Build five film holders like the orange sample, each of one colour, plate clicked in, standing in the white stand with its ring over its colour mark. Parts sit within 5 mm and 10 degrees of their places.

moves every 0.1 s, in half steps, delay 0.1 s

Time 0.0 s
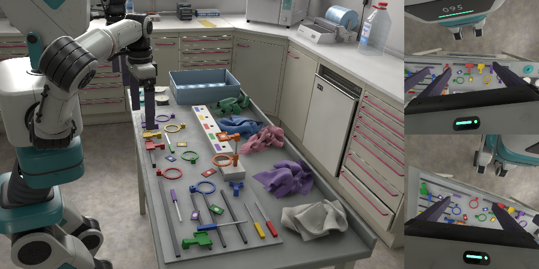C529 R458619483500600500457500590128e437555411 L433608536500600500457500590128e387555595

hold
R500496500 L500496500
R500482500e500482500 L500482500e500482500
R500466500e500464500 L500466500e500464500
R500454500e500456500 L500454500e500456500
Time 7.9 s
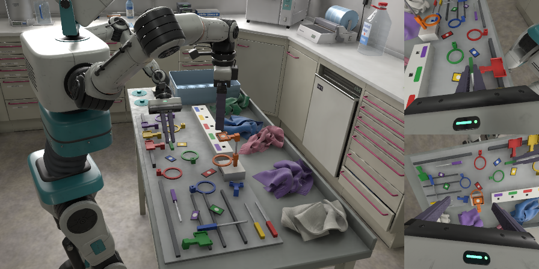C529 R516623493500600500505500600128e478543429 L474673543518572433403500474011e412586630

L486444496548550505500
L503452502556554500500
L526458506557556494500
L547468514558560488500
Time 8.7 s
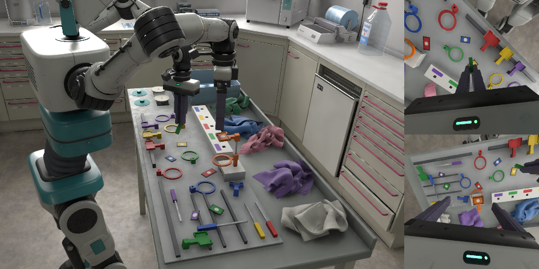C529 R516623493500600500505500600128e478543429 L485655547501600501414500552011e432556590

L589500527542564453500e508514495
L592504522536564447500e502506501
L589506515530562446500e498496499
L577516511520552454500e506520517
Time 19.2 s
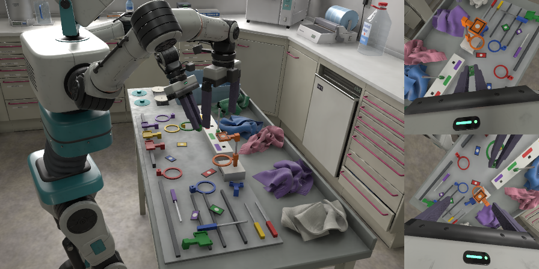C529 R516623493500600500561500579128e476540431 L501643530546586478455501411015e430573607

L548438596501414503500
L567456595501414503500
L571482584500430500500
L568506566501454498500
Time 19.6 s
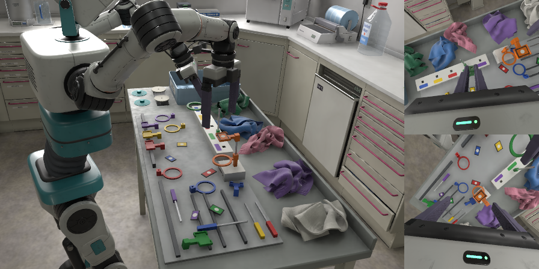C529 R516623493500600500561500579128e476540431 L511633548549587504509500400015e430565603

L548516540501476498500
L522518518
L507512504
L500506500
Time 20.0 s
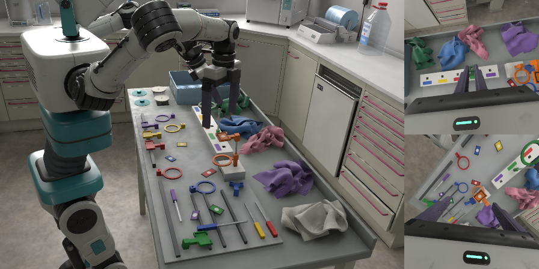C529 R516623493500600500561500579128e476540431 L520636556548587513525500403015e433568599

L498504499500500500500
hold
hold
L501500498
L501502498
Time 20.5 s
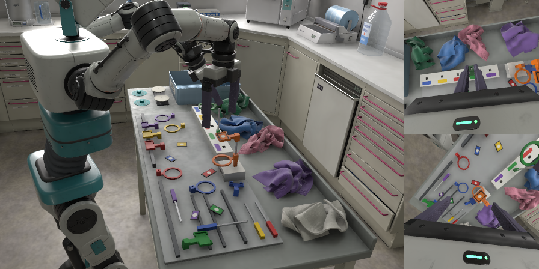C529 R516623493500600500561500579128e476540431 L520637556549586513525500403015e433568599

L502506501
L502510501
L500510500
L500510500
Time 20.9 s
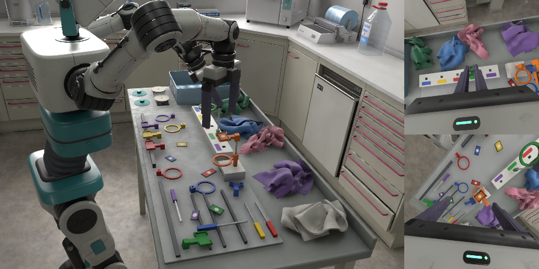C529 R516623493500600500561500579128e476540431 L520638556549587513525500403015e433569599

L500510500
L500510500
L501510498
hold
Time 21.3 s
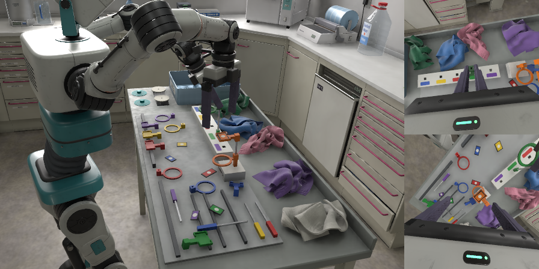C529 R516623493500600500561500579128e476540431 L520640556549587513525500403015e434570599

L500502500
hold
hold
L500518500
L498538499
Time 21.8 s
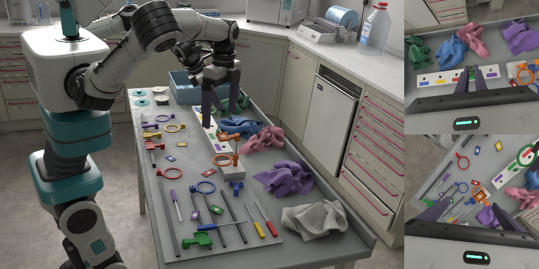C529 R516623493500600500561500579128e476540431 L520641556549586513525500403015e434570599

L498560499500502496500
L497572501
L497570501500500496500
L500558500
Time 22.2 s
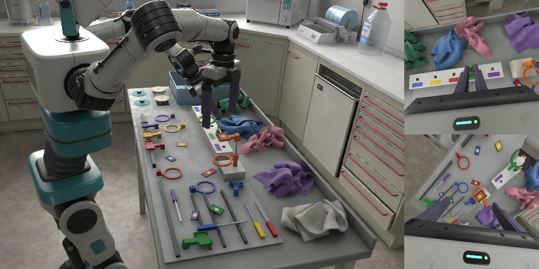C529 R516623493500600500561500579128e476540431 L520653556550586512524500403015e435576599

L500538500501500498500e506514494
L500522500501500498510
L500510500501500498509
hold
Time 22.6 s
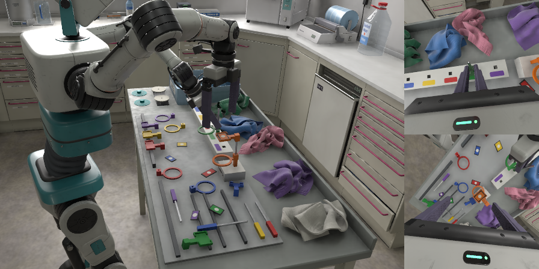C529 R516623493500600500561500579128e476540431 L520662555552584513524500403015e436580598

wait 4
L500500500
hold
hold
hold
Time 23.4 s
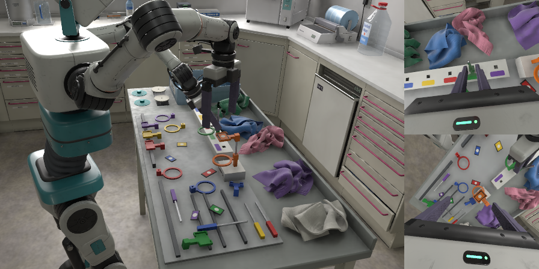C529 R516623493500600500561500579128e476540431 L520663556552584513524500403024e436580598

R500498496500502500500
R500496488500504500500
R500494481500506500500
R499490474501508498500e480494483
R498488468501512498500e471490483
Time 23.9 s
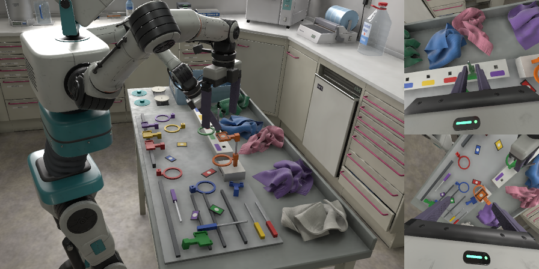C529 R516622491500600500563500577128e475540429 L520663556552584513524500403024e436580598

R495486462500514500500e468492479
R494486455502514501500e466494475
R492486451503516502500e460494469
R487486448503520502500e455496466
